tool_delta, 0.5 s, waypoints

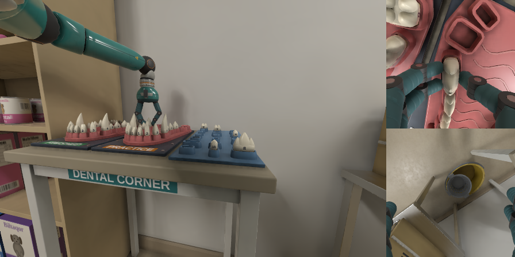R 293 -108 92, 0 100 0, -70 0 72, 126, tips 0 -75 146, 12 74 147, -12 74 147. L -193 54 561, 0 100 -1, 99 0 13, 16, tips 0 17 146, 12 -16 147, -12 -16 147. Base. Head 46 8. Camera 88, 0 14 99, 100 0 0

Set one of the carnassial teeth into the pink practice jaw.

R500500500 L500500500500500500507t500504500i500496500m500496500 B500500500
